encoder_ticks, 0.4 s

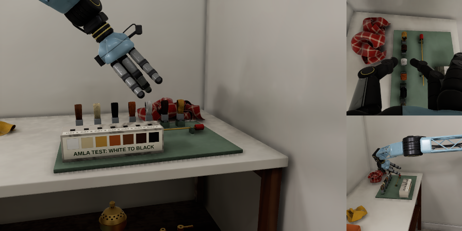R joints 0 90 -67 63 -136 -46 -27, 757 -565 147, -16 -58 -80, -97 25 1, 31, tips 0 -28 176, 30 123 159, 0 26 179, -30 123 159. Torso joints 708. Camera -51 -203 246, 85 -49 -22, -50 -87 0
2051,3078,1291,2769,502,1526,1736,31,0,-28,176,30,123,159,0,26,179,-30,123,159,708

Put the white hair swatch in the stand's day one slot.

2059,3103,1292,2749,508,1529,1755,31,0,-29,176,30,126,156,0,26,179,-30,126,156,708
